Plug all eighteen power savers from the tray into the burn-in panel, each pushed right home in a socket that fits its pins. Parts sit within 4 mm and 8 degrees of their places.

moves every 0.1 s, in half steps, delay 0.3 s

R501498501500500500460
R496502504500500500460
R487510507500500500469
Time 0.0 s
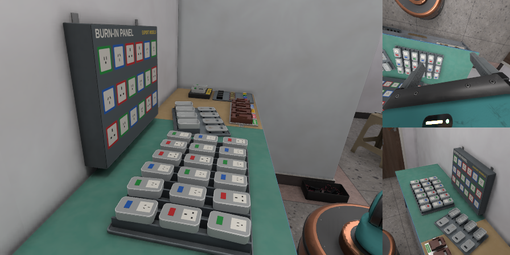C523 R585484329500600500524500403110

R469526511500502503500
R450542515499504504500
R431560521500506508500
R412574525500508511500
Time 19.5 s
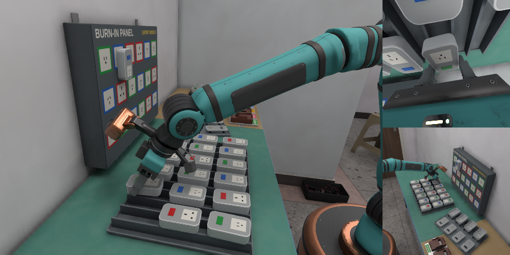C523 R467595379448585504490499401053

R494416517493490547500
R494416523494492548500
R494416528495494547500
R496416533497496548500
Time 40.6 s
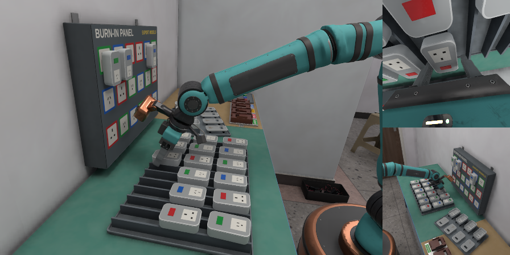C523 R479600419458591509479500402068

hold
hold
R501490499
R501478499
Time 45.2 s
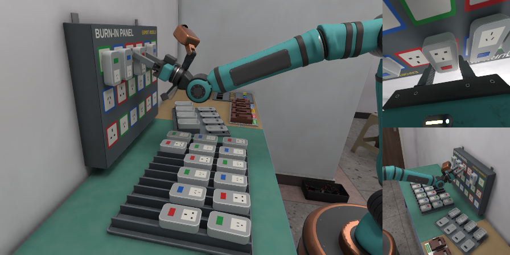C523 R456521454411458517481501402053

R465500504
R470500504
R500498500500500500500 B500500500
hold
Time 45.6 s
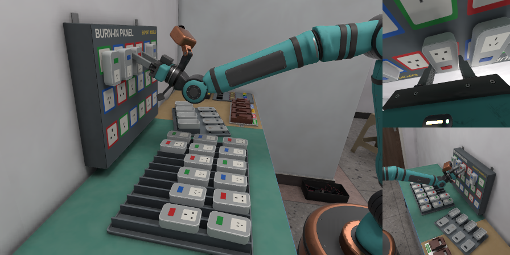C523 R454521454412456517481500402053

hold
hold
hold
R500498500
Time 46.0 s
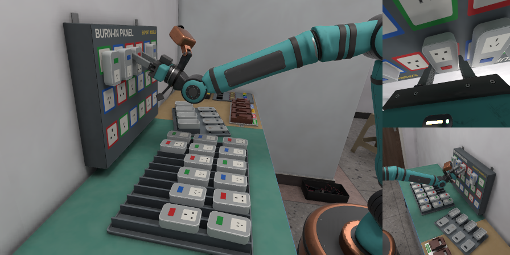C523 R454521454412456517481500402053

R501498499
R504496499
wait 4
R504496499500500500515
hold
hold
hold
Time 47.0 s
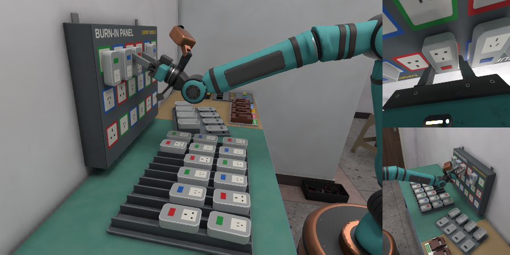C523 R455521454412456517481500402062

R509498497
R520496494
R538498490500500497500
R557502486497500489500
R569510482496500479500
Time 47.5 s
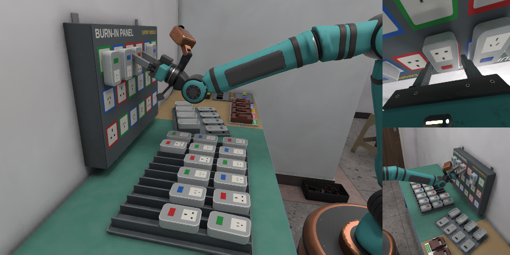C523 R455521454412457517481500402068

R571520481493502467500
R565532481490502459500
R555546479489502455500
R547556479489500452500
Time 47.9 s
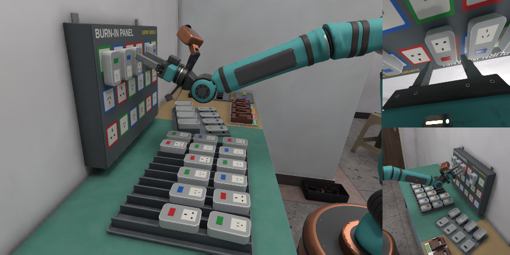C523 R464523452409463517481500402068

R541564479489500452500
R535568479489498452500
R531570478489498452500
R527574479489498452500
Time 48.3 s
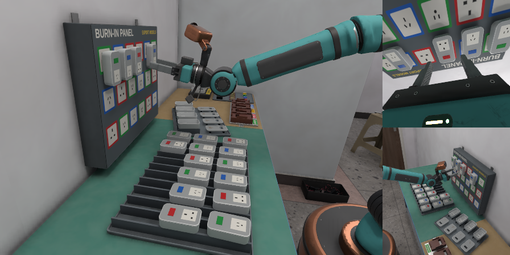C523 R473531449402490519480500402068

R523572480489500452500
R521574482490500453500
R518574482490500453500
R517576483490498453500
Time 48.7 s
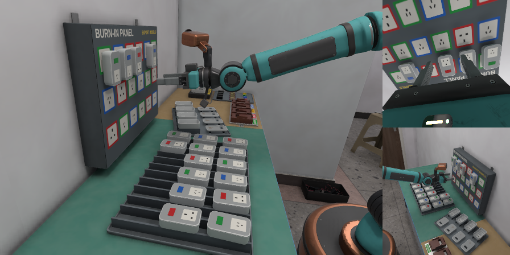C523 R478544446403519518481500402068

R517574483489498452500
R516572482489498452500
R516572482492500452500
R514572483492500452500
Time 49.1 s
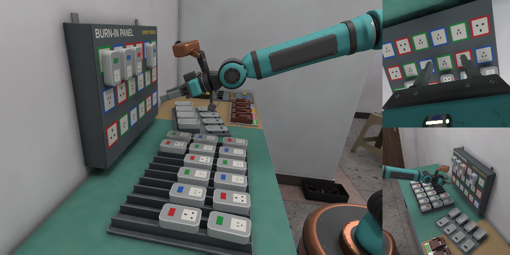C523 R481557443412545516482500402068

R513570485492500452500
R511570486490498453500
R510570487490498453500
R507566487490498456500
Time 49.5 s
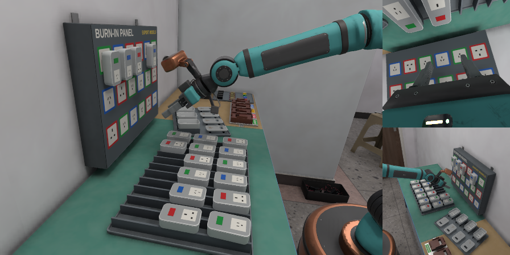C523 R483570440429569513482500402068

R504558490492500460500
R501548493495500466500
R497536497496500476500
R496528499497500483500
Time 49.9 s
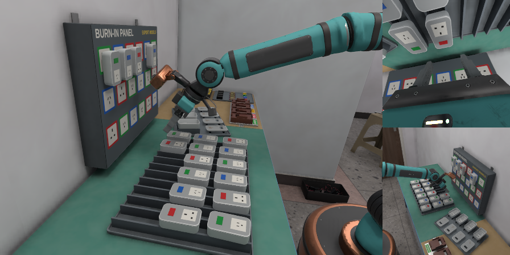C523 R485583438450586508483500401068

R494518500
R497512500499500496500
R499504499
hold
